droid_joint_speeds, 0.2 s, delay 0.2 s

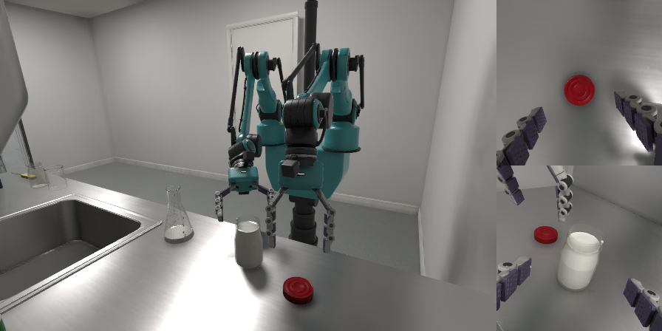R joints -16 56 148 33 31 -37, 764 113 84, 74 51 -44, 57 -82 0, 116. L joints 5 60 111 -5 71 15, 825 271 94, 32 11 -94, 33 -95 0, 92. Torso joints 243. Camera 1255 424 387, -82 -50 -28, -51 86 -4

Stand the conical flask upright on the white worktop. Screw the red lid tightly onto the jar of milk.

[-0.03, 0.22, -0.16, -0.04, -0.01, 0.06, 0.24, 0.01, 0.24, 0.06, 0.02, -0.03, -0.01, 0.31, 0.000]
